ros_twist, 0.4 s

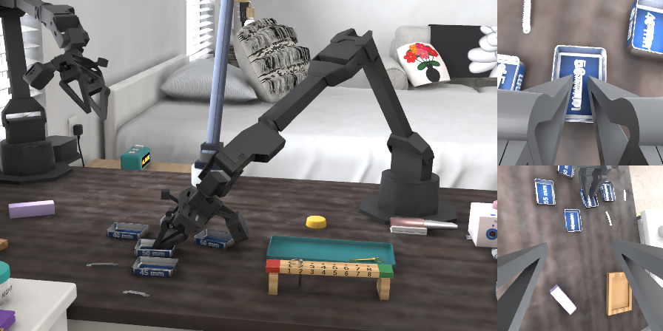R 313 -146 945, 34 46 -82, 92 0 39, 66. L 438 41 732, 14 -60 -79, -97 -23 0, 15. Camera 1508 486 1203, -93 -24 -26, -26 97 2

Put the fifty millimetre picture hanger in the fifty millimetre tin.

right_twist: {linear: {x: 0.000, y: 0.000, z: 0.000}, angular: {x: 0.00, y: 0.00, z: 0.00}}
right_gripper: {position: 0.066}
left_twist: {linear: {x: -0.003, y: 0.002, z: 0.003}, angular: {x: 0.02, y: 0.02, z: 0.00}}
left_gripper: {position: 0.015}
